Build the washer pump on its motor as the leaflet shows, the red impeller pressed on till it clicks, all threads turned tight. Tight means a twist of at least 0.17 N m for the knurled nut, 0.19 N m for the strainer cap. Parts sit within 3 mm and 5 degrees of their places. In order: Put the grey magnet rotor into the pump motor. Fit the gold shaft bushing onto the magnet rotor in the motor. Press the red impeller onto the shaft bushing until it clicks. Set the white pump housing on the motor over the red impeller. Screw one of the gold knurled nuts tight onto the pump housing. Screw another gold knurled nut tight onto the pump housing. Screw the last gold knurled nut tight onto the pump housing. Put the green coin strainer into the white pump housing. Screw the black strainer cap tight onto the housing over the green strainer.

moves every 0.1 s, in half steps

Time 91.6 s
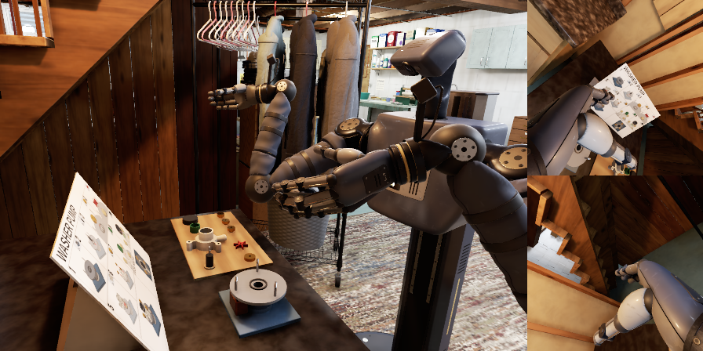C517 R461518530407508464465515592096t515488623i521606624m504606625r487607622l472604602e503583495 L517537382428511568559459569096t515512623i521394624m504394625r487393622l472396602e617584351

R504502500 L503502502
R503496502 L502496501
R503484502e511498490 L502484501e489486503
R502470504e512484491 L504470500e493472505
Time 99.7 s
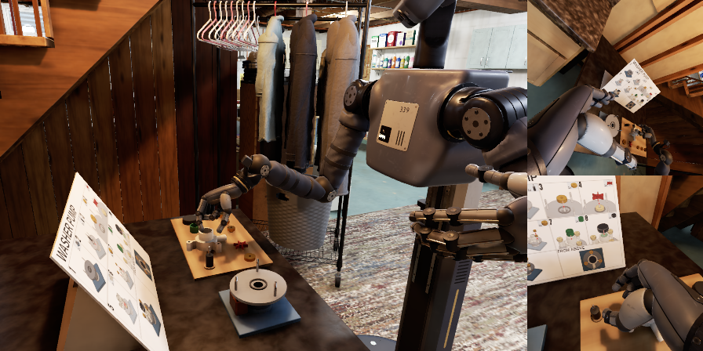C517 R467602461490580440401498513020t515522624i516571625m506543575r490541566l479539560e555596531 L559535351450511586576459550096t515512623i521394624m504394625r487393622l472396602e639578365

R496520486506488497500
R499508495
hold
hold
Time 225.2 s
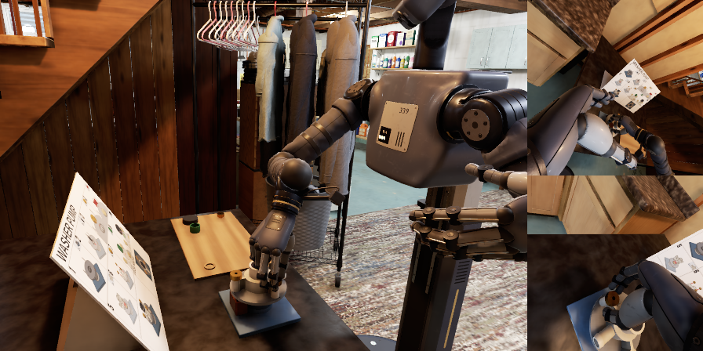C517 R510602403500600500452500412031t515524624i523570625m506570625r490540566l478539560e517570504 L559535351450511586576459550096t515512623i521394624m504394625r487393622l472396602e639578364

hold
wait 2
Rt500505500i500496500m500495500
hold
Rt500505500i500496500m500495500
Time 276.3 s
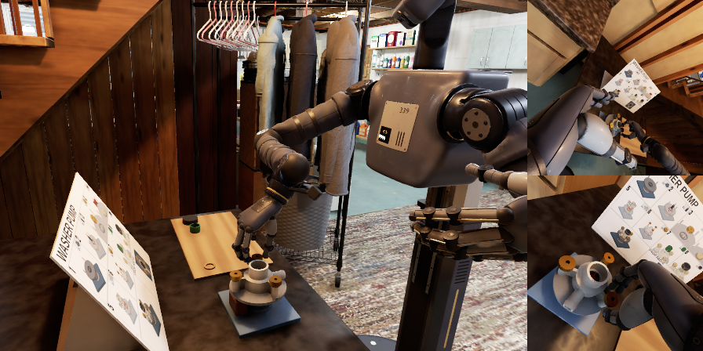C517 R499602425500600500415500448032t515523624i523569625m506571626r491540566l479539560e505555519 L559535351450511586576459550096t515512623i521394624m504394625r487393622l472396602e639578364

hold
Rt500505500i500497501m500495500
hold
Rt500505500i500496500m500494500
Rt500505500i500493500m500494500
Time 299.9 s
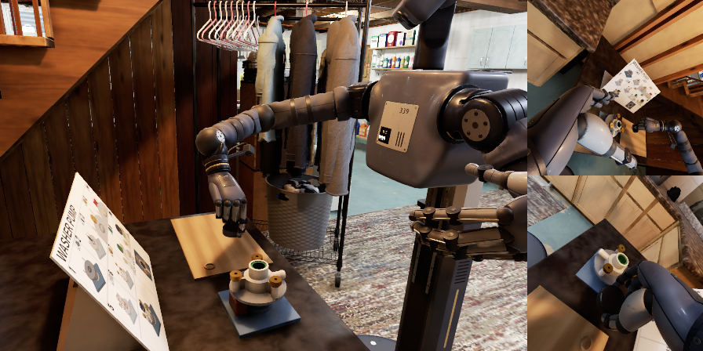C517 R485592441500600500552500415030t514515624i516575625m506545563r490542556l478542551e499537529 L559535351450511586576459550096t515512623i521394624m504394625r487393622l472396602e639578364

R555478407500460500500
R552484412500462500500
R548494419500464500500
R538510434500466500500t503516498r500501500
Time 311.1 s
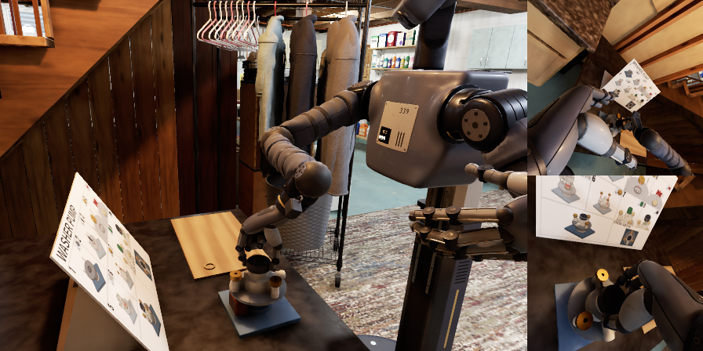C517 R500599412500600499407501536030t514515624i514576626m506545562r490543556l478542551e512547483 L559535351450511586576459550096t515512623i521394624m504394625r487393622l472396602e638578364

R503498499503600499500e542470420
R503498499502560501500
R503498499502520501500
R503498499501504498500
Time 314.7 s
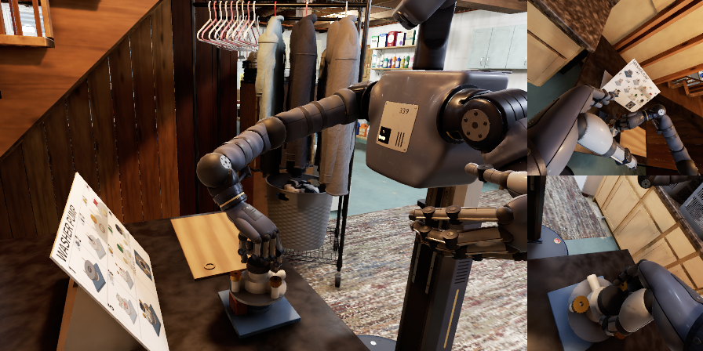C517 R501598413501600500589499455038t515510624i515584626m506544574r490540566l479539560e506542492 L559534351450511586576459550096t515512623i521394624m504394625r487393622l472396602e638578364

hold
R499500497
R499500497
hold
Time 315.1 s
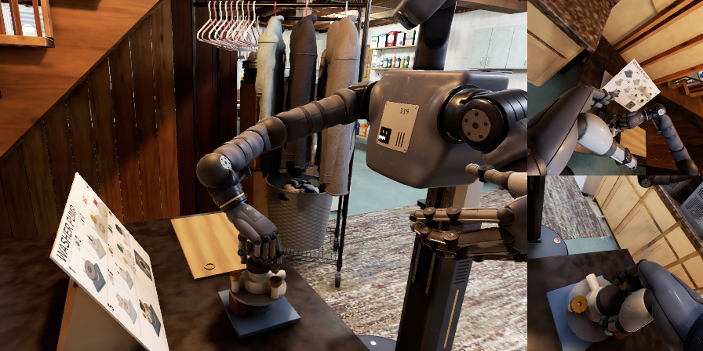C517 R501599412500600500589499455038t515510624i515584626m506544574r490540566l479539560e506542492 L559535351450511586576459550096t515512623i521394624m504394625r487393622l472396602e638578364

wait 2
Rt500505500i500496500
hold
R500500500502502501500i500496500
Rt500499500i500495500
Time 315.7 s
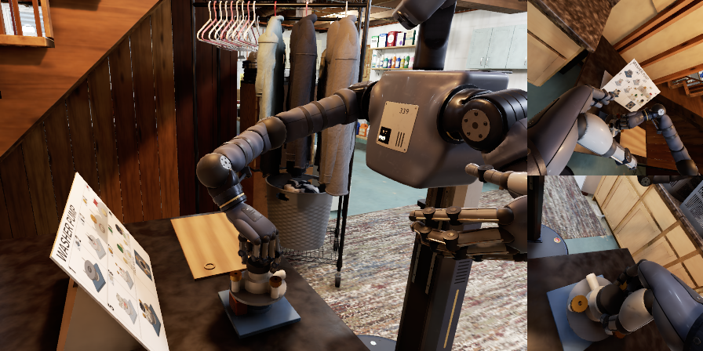C517 R501599412500600501589500454033t515513624i515579626m506544574r490540566l479539560e506542492 L559535351450511586576459550096t515512623i521394624m504394625r487393622l472396602e638578364

R502500501500504500500i500495500
R502500501498510499500i500494500
R500500500500522500500i500497500
R497500501500538500500t501507500i500495499
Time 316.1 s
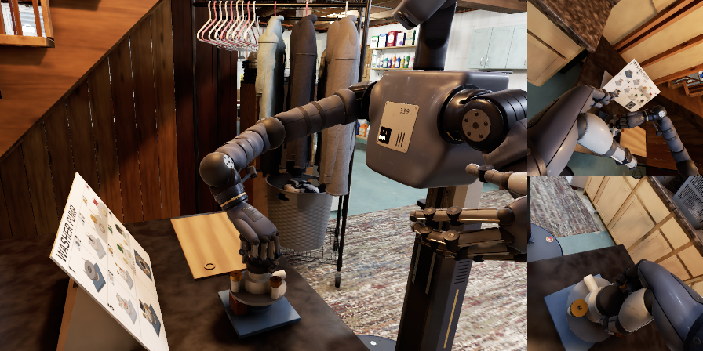C517 R501599412500600501582500443033t514511624i515575626m506544574r490540566l479539560e505542495 L560535350450511586576459550096t515512623i521394624m504394625r487393622l472396602e638578364

R497502501500564500500t501513499i501490498m500500497r500500497l500500498e479500567
R499502502500586500500t501516498i501485497l501500497
R499500502499588502500m500500497r500500497
R499500502499580502500t502515498i501484497m500500497r500500497l501501497
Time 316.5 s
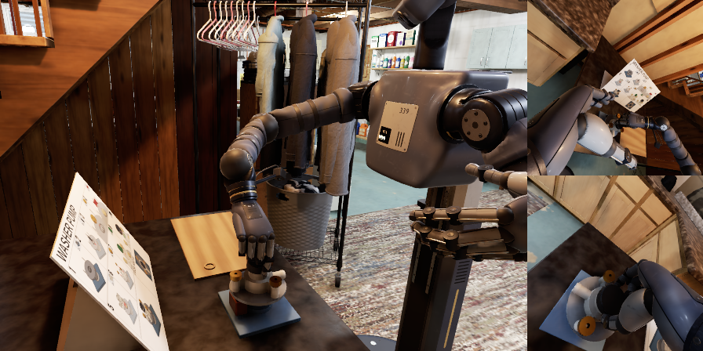C517 R501599412500600501536501407030t514514624i515575625m506544571r490540562l479539557e501541509 L559535351450511586576459550096t515512623i521394624m504394625r487393622l472396602e638578364

R502500501500574500500i502484497m500500497
R502500501498574499500m500500497r500500497l500500498e499510530
R502500501500578500500m500500497r500501497l500500498e512550519
R502500501500580500500
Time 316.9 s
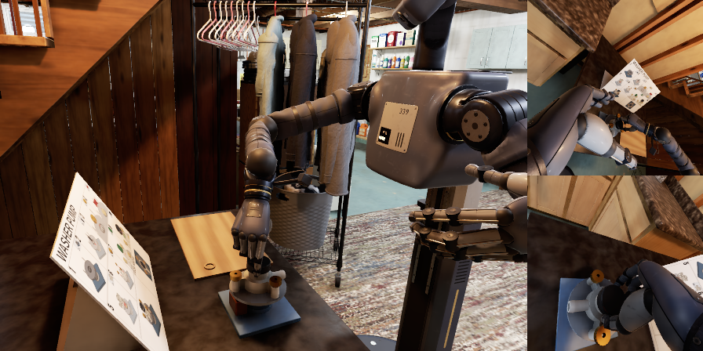C517 R501599412501600500479501402030t513514624i515575626m506544567r490541559l479539554e501544516 L559535350450511586576458550096t515512623i521394624m504394625r487393622l472396602e638578364

R503500499500588500500t504514499m500500497r500501497l500501498
R503500499501596503500
R501500498501604503500
R501500498500608500500m500501498r500501499l500501499
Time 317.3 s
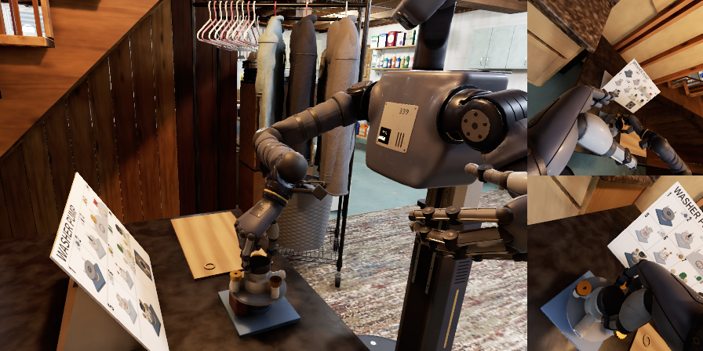C517 R500599412501600499419500441030t513514624i515575626m506544564r490541557l478540552e505552509 L559535351450511586576459550096t515512623i521394624m504394625r487393622l472396602e638578364

R503500499502610501500
R504500498502612501500e537504401
R504502498502612501500e527468398
R504500498504610500500t505515498r500501499e525444399
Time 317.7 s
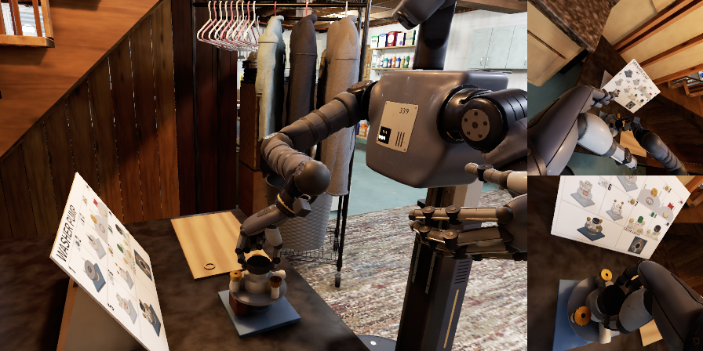C517 R500599412500600499402501521031t513514624i515575625m506545563r490542556l478541551e511553490 L559534351450512586576459550096t515512623i521394624m504394625r487393622l472396602e638578364

R504500498503610499500e528436401
R504500498502608501500e537448413
R504498498502572501500
R502498497503528499500
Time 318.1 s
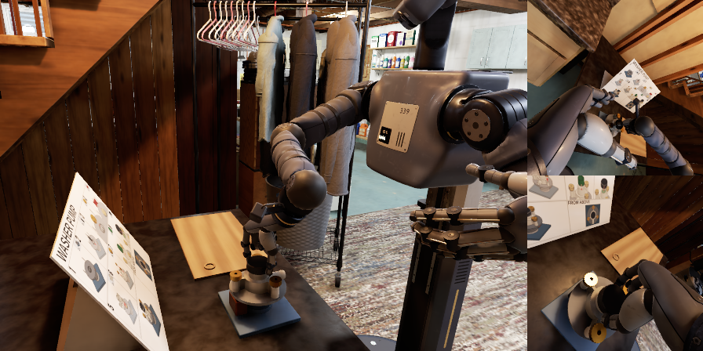C517 R500599413500600500433500574030t514515624i515576626m506545563r490543556l478541551e517543474 L560535350450511586576459550096t515512623i521394624m504394625r487393622l472396602e638578364

hold
hold
R500500500500500500500
hold
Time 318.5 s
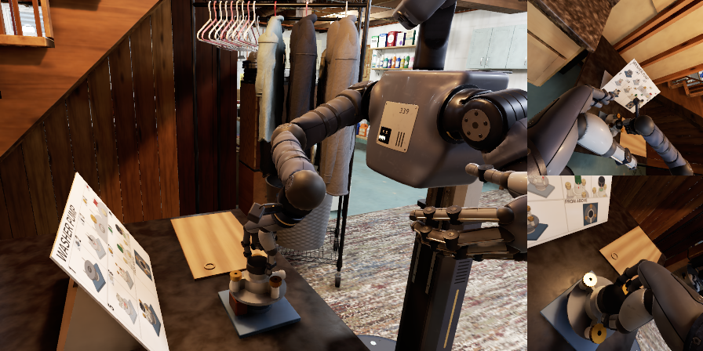C517 R500599413500600500434500575030t514515624i515576626m506545563r490543556l478541551e518543473 L560535351450511586576459550096t515512623i521394624m504394625r487393622l472396602e638578364

hold
hold
Rt503512498i501484497
R500500496t502506500i501492499
R500500496500498500500t499500500i501500500
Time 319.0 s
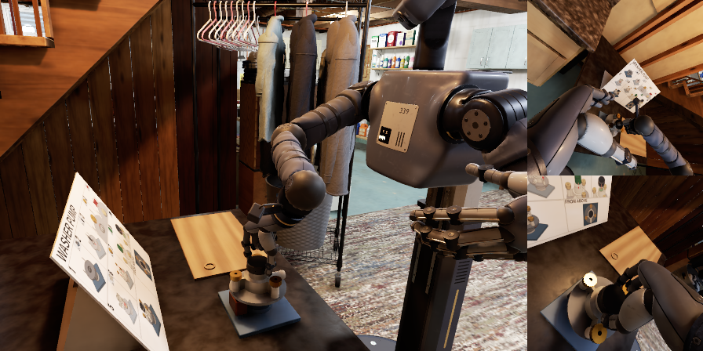C517 R500599413500600500434500575031t514515624i514576626m506545563r490543556l478541551e518543473 L560535351450511586576459550096t515512623i521394624m504394625r487393622l472396602e639578364

R500498496500494500500t500498500i501502500
R500498496501490498500t500497500i500502500
R501500498501478498500t501496500i500503500
R500500500500462500500t500496500i500505500m500499503r500499502l500499502
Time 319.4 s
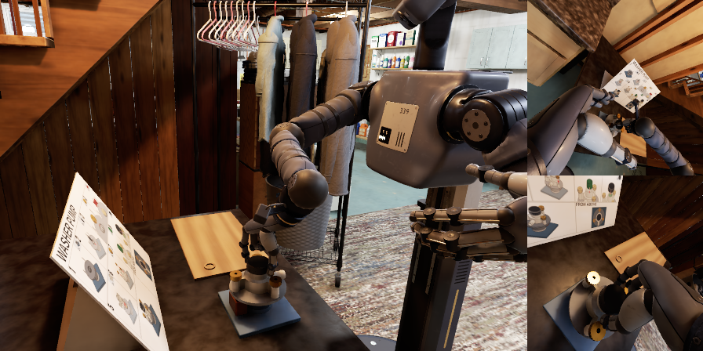C517 R500599412500600500425500566035t515513624i515581626m506545563r490543556l478541551e517543474 L559535350450511586576459550096t515512623i521394624m504394625r487393622l472396602e638578364

R500500500500434500500t500497500m500499507r500499503l501497503
R502500501500410500500t500497500i500502500m500498507r500500505l501499505
R502500501500398500500t500497500m500500506r500500505l501499503e454498578
R502500501500396500500t500499500m500500505r500499503l500500502e461510586
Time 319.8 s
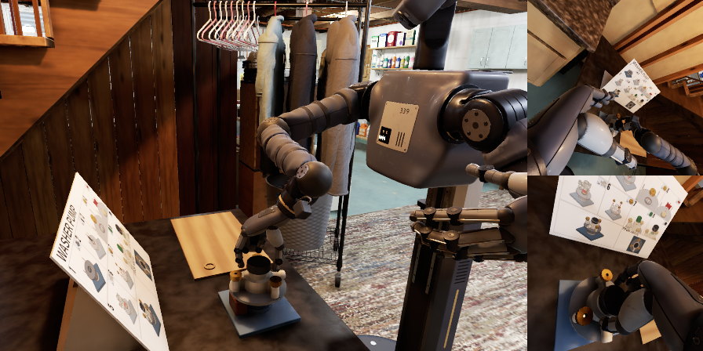C517 R501599412500600500400500503039t515510624i515584626m506543571r490542562l479539556e508542487 L560535350450511586576459550096t515512623i521394624m504394625r487393622l472396602e638578364

R502500501500396500500r499500502l500500502
R500500500498396499500t500501500r499500502l500500502
R498500499498396499500r500500502
R500500500498398499500r500500502l500500502e476468569
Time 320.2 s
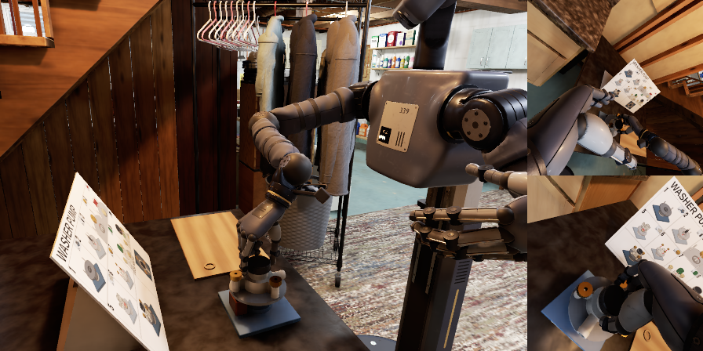C517 R501599412500600501428500431038t515510624i515583626m506543574r490541564l478539558e501540505 L559535351450511586576459550096t515512623i521394624m504394625r487393622l472396602e638578364

R500498500498406499500
R499500502499414497500r500499501
R497500501501422498500r500499501
R498498499498430499500
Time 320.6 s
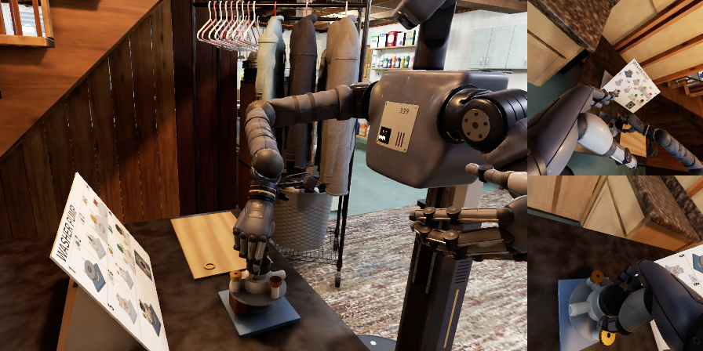C517 R501599412499600501484501401038t515510624i515583626m506543574r490541565l478539559e498532513 L559535351450511586576459550096t515512623i521394624m504394625r487393622l472396602e638578364

R498498499498434499500l501500500
R496500500501434498500
R498498499500432500500
R501500498498430499500e518562478
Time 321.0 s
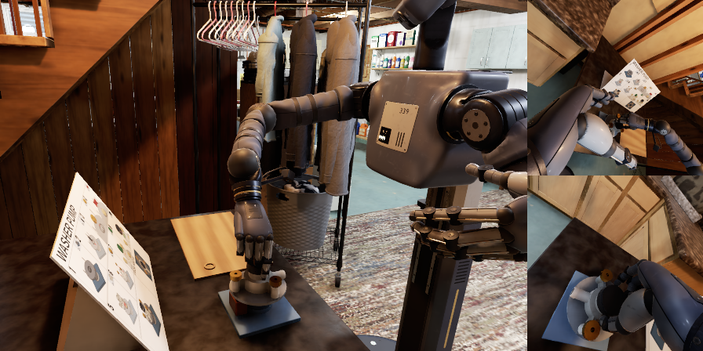C517 R501599412499600501534501406038t515510624i515584626m506543574r490541565l479539559e499534511 L559535351450511586576459550096t515512623i521394624m504394625r487393622l472396602e638578364

R500500500498426499500e523566460
R501502503501414498500
R502500501500416500500
R505500499500450500500
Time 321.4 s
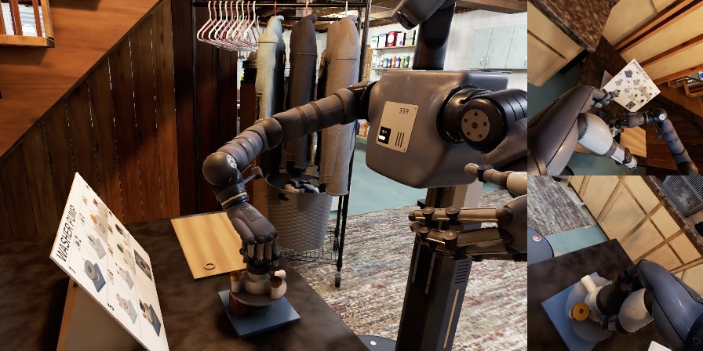C517 R501599412501600500579499439037t515510624i515582626m506543574r490541565l479539559e504543499 L559535350450511586576459550096t515512623i521394624m504394625r487393622l472396602e638578364

hold
Ri501503500
hold
Ri501503500
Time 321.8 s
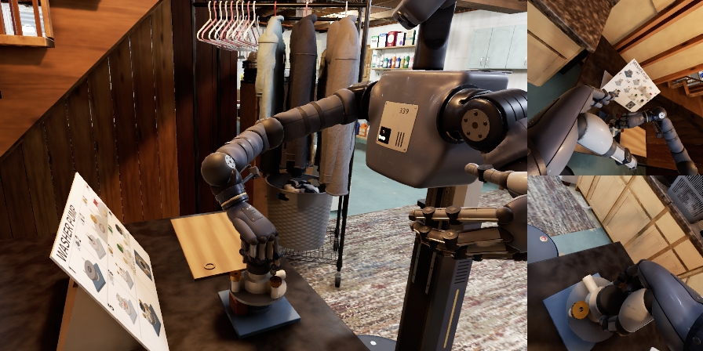C517 R501599412500600500581500441037t515510624i515582626m506543574r490541565l479539559e504543497 L559535351450511586576459550096t515512623i521394624m504394625r487393622l472396602e638578364

R500500500500498500500t500502500i500500499
Rt500505500i499496500
R500500500500502500500i499495500
Rt500499500i500495500
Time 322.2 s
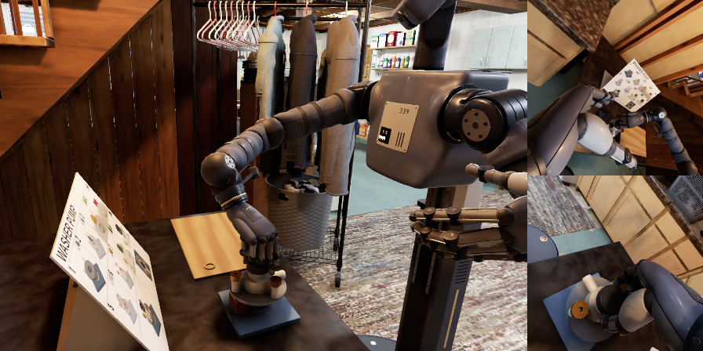C517 R501599412501600500581500441033t515512624i515578625m506543574r490541565l479539559e504543497 L559535351450511586576459550096t515512623i521394624m504394625r487393622l472396602e638578364

R500500500500502500500t500499500i500495500
R500500500500504500500i500495500
R500500500500506500500i500495500
R499500502500518500500t500505500
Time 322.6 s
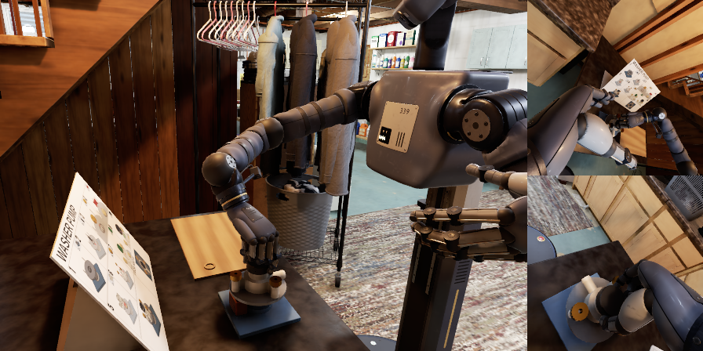C517 R501599412501600500578500438033t515510624i515574625m506543574r490541565l479539559e504543497 L560535350450511586576459550096t515512623i521394624m504394625r487393622l472396602e638578364

R499500502500532500500t501511499i501492499m500500498r500500498l500500498
R499502502499552502500t502516498i502487497m500500497r500500497
R499502502499572502500m500500497l501500497e481488561
R500500500500582500500t502516498i501485497m500500497r500500497
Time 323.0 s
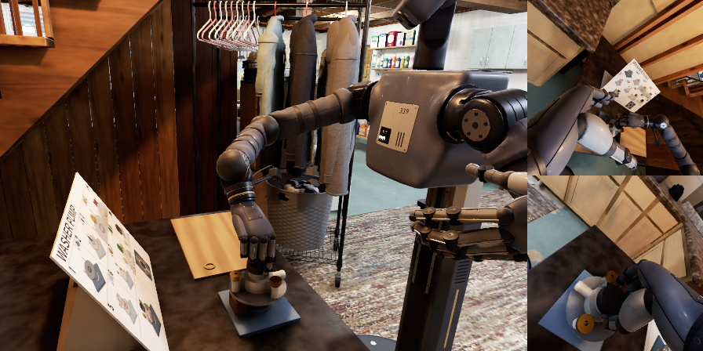C517 R501599412500600500544500410030t514514624i516575625m507543571r490541563l479539557e501542508 L559535351450511586576459550096t515512623i521394624m504394625r487393622l472396602e638578364

R502500501500580500500m500500497r500500497l501501497e490488545
R502500501500576500500i501484497m500500497e500514535
R500500500500576500500m500500497r500500497l500500498
R500500500500576500500m500500497l500500498e506522506
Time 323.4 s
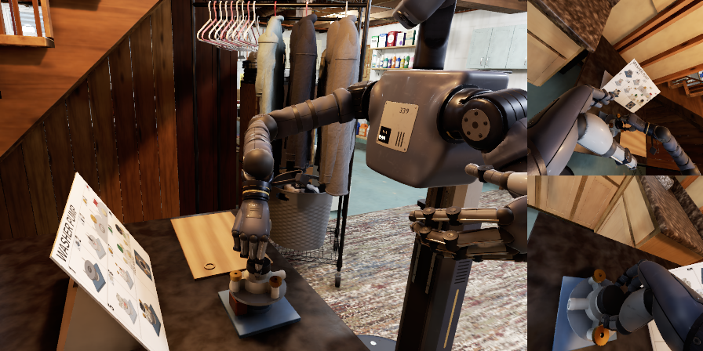C517 R501599412500600500487500401030t514514624i514574625m507543567r490540559l479540554e500543515 L559535350450511586576459550096t515512623i521394624m504394625r487393622l472396602e638578364

R500500500500578500500
R500500500500588500500t504515498i502485497m500500497r500501498l500501498
R503500499502598501500
R503500499502604501500e522526434
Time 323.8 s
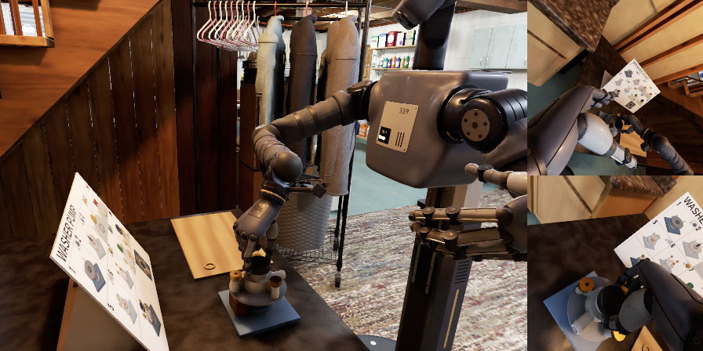C517 R500599412501600500434501425030t514514624i515575625m507543564r490541557l478541552e503550511 L559535351450511586576459550096t515512623i521394624m504394625r487393622l472396602e638578364

R501500498501606503500m500501499r500501499l500501499
R501500498502606501500
R503500499503606499500t507515499m500501499r500501499e537506406
R503500499504606500500t511515499r499501499e526464400
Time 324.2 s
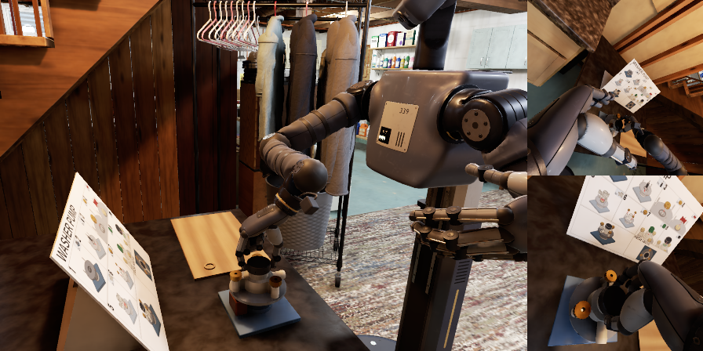C517 R500599412501600498400501493030t509515624i516575625m507544563r490542556l478541551e510554494 L559535351450511586576459550096t515512623i521394624m504394625r487393622l472396602e638578364

R503500502504606500500e523442402
R503500506504608500500e532450410
R506498510503606499500t504511498e542468420
R508498510503572499500e534484446
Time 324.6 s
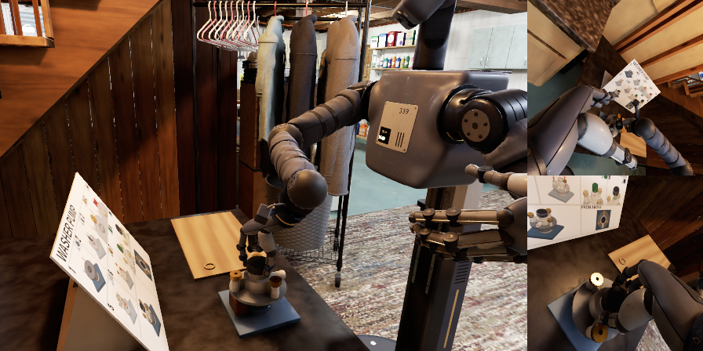C517 R499600411499600499429501570028t516517624i517575625m507545562r490543556l478542551e516544475 L559535350450511586576458550096t515512623i521394624m504394625r487393622l472396602e638578364

R509498508503530499500
hold
hold
R502498501500500500500
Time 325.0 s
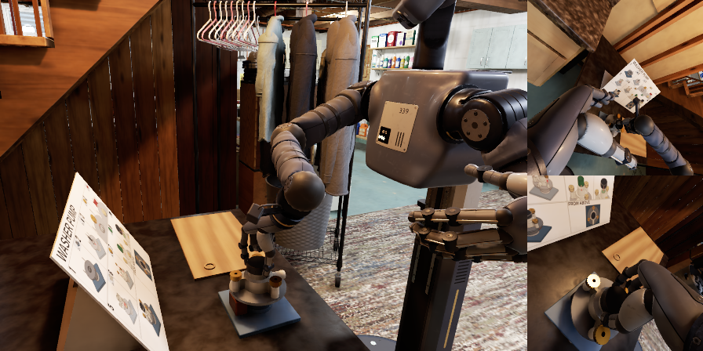C517 R499600412499600499433500574029t516516624i517575625m507545562r490543556l478542551e518543473 L559535350450511586576458550096t515512623i521394624m504394625r487393622l472396602e638578364

hold
hold
hold
R502498501500500500500
hold
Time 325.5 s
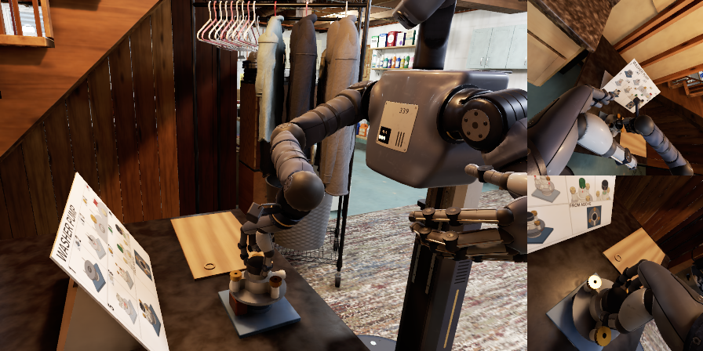C517 R499600411498600498433500574028t517516624i516573625m507545562r490543556l478542551e518543473 L559535350450511586576459550096t515512623i521394624m504394625r487393622l472396602e638578364

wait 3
R502500501500500500500
hold
R502498501
hold
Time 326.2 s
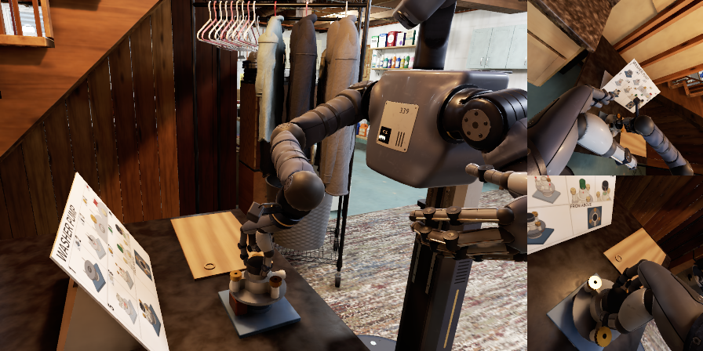C517 R498600411498600497432501574027t517516624i516573625m507545562r490543556l478542551e517543473 L559535350450511586576459550096t515512623i521394624m504394625r487393622l472396602e638578364

Rt501508499i500491498
Rt500502500i500498500
Rt500499500i500501500
Rt500498500i500502500
Rt500497500i500503500
Rt500495500i500506500m500500501r500500501l500500501
Rt500493500i500510500m500499506r500500503l500499504
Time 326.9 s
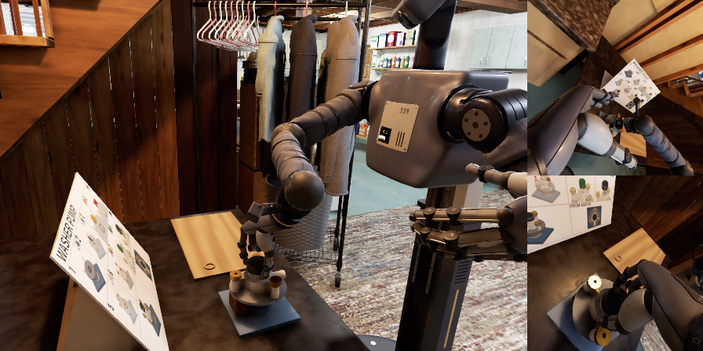C517 R499599411498600497432500574034t516512624i516578625m507545563r490543556l478542551e518543473 L559535350450511586576459550096t515512623i521394624m504394625r487393622l472396602e638578364

Rt499496500i500507500m500500507r500499504l500499503
Rt499498500m500500506r500498506l501498505
Rm500500506r500499504l501500503
Rt499500500i499501500r500501503l500500503
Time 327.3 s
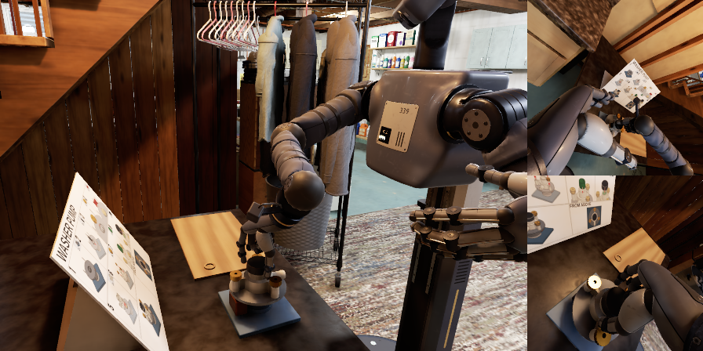C517 R499599411498600497433500574041t516508624i516585625m507544571r490541562l478540556e518543473 L559535350450511586576459550096t515512623i521394624m504394625r487393622l472396602e638578364

Rr500500502l500500502
Rm500500501r500500502
Rt499500500
Rm500500501r500500501l501500501
Rt498499500r500499501
hold
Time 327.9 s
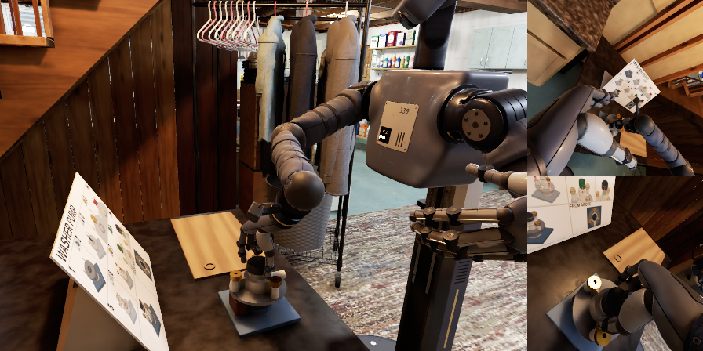C517 R499599411498600497433500574041t516508624i515586625m507544574r490541565l479540559e518543473 L559535350450511586576459550096t515512623i521394624m504394625r487393622l472396602e638578364

R501500503504502498500r500499501l500499501
R501500503505504496500
hold
hold
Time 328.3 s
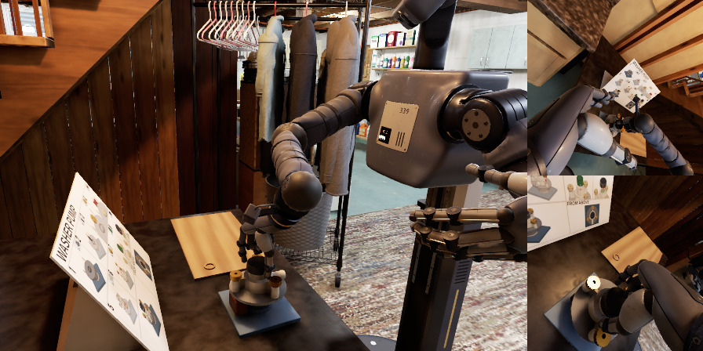C517 R499599412500600500434500575041t514508624i515586625m507544574r490540566l478539560e518543472 L559535350450511586576459550096t515512623i521394624m504394625r487393622l472396602e638578364

R507484504t499493500i500506500e493488500
R514466508500498500500t499487500i500510500e482468508
R507454520498490503500t500489500e466458526
R499450534494480506500t501495500e453460549
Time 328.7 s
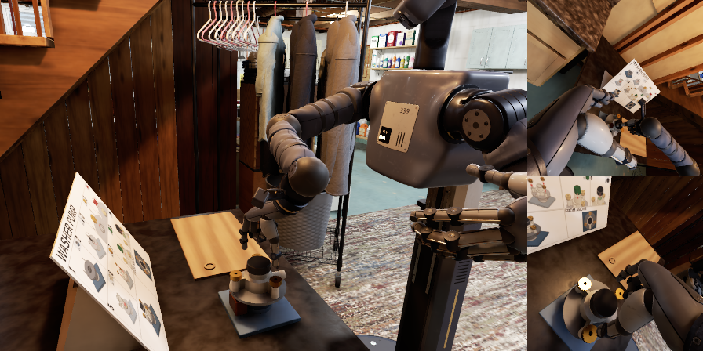C517 R500592414498600498430500571058t514496624i515595625m507544574r490540566l478539560e514537475 L560535350450511586576459550096t515512623i521394624m504394625r487393622l472396602e638578364

R493454552490470508500t501500500e443466578
R490462568485460510500e437462604
R488470579481454512500t501501500e439452624
R489478582480448511500e451454636
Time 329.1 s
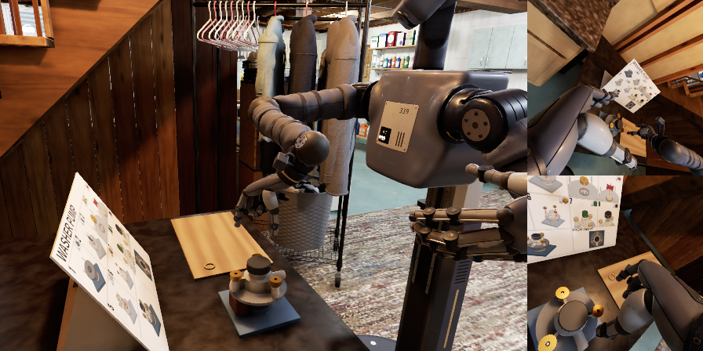C517 R498585427492599486414500551057t515497624i515595625m507544574r490540566l478539560e501528497 L559535350450511586576459550096t515512623i521394624m504394625r487393622l472396602e638578364

R492484581477444507500e464470655
R490488580475444506500e482492673
R489488575475444504500e503502680
R490490568474444501500e525500679
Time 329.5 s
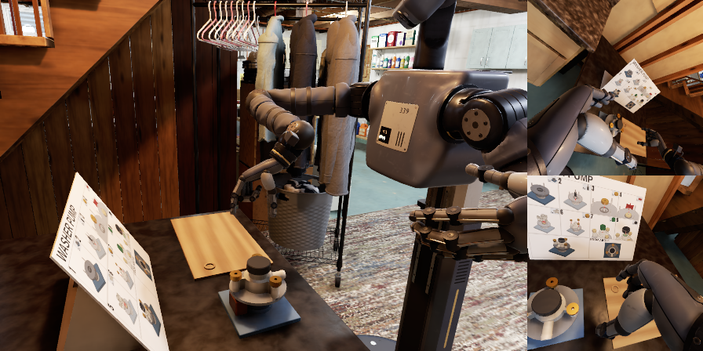C517 R496581445499593463400500505057t515497624i515595625m507544574r490540566l478539560e497525533 L559535351450511586576459550096t515512623i521394624m504394625r487393622l472396602e638578364

R490492557475448499500e540496660
R492494546478454499500e548494632
R491496534481460496500
R491496523484468495500
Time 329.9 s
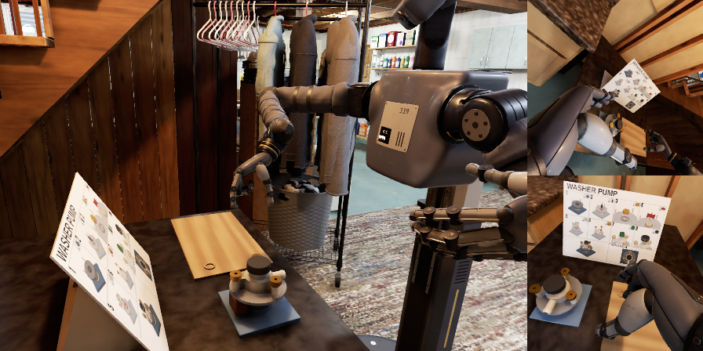C517 R495580454514586452404500471057t515497624i515595625m507544574r490540566l478539560e507524562 L560535351450511586576459550096t515512623i521394624m504394625r487393622l472396602e638578364

R493498512490484497500
hold
R500500500
R500500500500500500500
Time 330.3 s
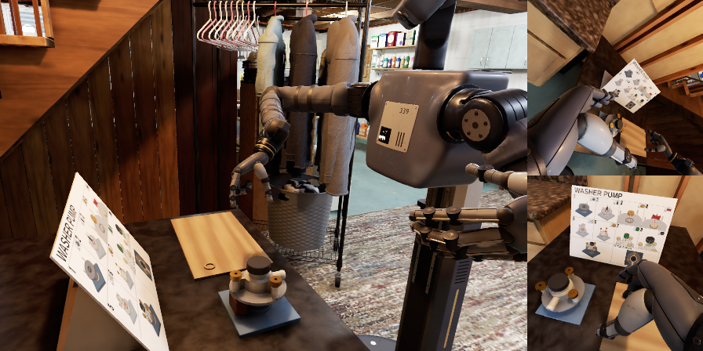C517 R495579455517585450406500467057t515497624i515595625m507544574r490540566l478539560e509523567 L559535350450511586576459550096t515512623i521394624m504394625r487393622l472396602e638578364

hold
hold
hold
hold
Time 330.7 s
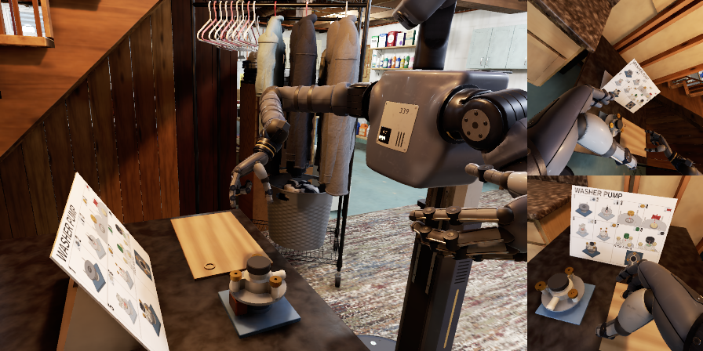C517 R495579455517585450406500467057t515497624i515595625m507544574r490540566l478539560e509523567 L559535351450511586576459550096t515512623i521394624m504394625r487393622l472396602e638578364

hold
hold
hold
hold
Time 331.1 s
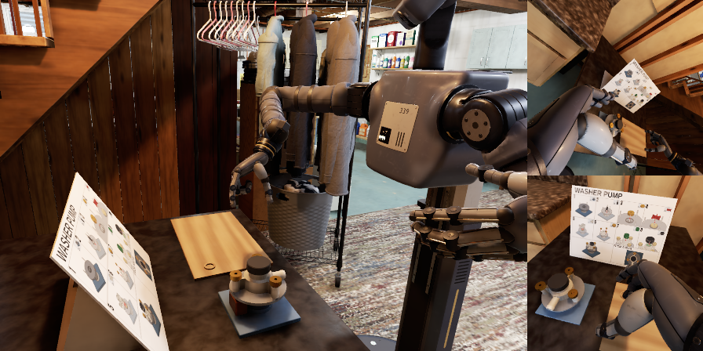C517 R495579455517585450406500467057t515497624i515595625m507544574r490540566l478539560e509523567 L559535351450511586576459550096t515512623i521394624m504394625r487393622l472396602e638578364

hold
